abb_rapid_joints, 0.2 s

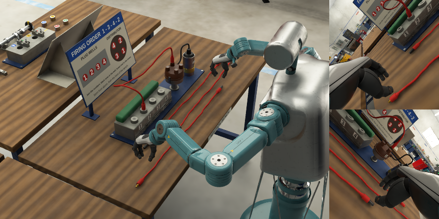R joints 60 49 -44 128 40 -99 53, 504 -242 911, 0 -9 -100, 100 -3 0, 27, tips 15 25 125, 24 68 126, 7 68 125. L joints 85 83 -75 110 65 -59 31, 520 432 909, 0 8 -100, -100 2 1, 28, tips 15 -26 124, 23 -68 126, 6 -68 126. Torso joints 226. Base. Camera -290 1657 2339, 39 -67 -63, -87 -50 -1
T_ROB_R: MoveAbsJ [59.7,49.5,-43.9,127.6,39.6,-99.1,53.4], vmax, fine, tool0;
T_ROB_R: g_MoveTo 27.5;
T_ROB_R: Set_thumb [15.0,25.2,124.7];
T_ROB_R: Set_index [23.7,67.7,125.6];
T_ROB_R: Set_middle [6.7,67.7,125.3];
T_ROB_L: MoveAbsJ [85.0,82.6,-75.4,110.4,65.1,-58.8,31.2], vmax, fine, tool0;
T_ROB_L: g_MoveTo 27.5;
T_ROB_L: Set_thumb [15.5,-25.7,124.4];
T_ROB_L: Set_index [23.2,-68.1,125.9];
T_ROB_L: Set_middle [6.1,-68.3,125.5];
Set_torso [226.0];
Set_base [0.0,0.0,0.0];

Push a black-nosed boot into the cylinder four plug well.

T_ROB_R: MoveAbsJ [57.6,49.8,-44.7,127.3,37.5,-97.0,53.6], vmax, fine, tool0;
T_ROB_R: g_MoveTo 27.7;
T_ROB_R: Set_thumb [14.9,25.3,124.7];
T_ROB_R: Set_index [23.7,68.0,125.5];
T_ROB_R: Set_middle [7.1,68.5,124.7];
T_ROB_L: MoveAbsJ [82.8,84.7,-75.9,106.2,67.5,-53.7,25.6], vmax, fine, tool0;
T_ROB_L: g_MoveTo 27.6;
T_ROB_L: Set_thumb [15.3,-25.8,124.4];
T_ROB_L: Set_index [23.0,-67.7,125.8];
